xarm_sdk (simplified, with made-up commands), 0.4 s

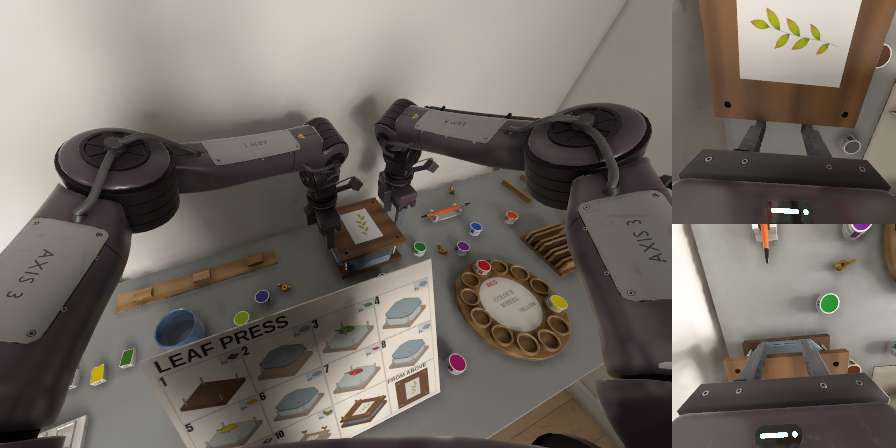R 631 -194 94, 2 -7 -100, -95 -30 0, 50. L 571 -4 85, 1 -3 -100, -95 -31 0, 50. Base. Camera 138 -6 606, 67 -4 -74, -6 -100 0
right.set_servo_cartesian([630.7, -194.4, 93.7, 179.8, -4.1, -72.2])
right.set_gripper_position(384)
left.set_servo_cartesian([570.8, -3.9, 84.5, 179.8, -1.8, -72.1])
left.set_gripper_position(389)
base.move(0.0, 0.0, 0.0)

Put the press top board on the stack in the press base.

right.set_servo_cartesian([627.3, -186.3, 86.7, 179.8, -2.7, -71.7])
left.set_servo_cartesian([571.9, -16.0, 82.2, 179.9, -3.6, -72.2])
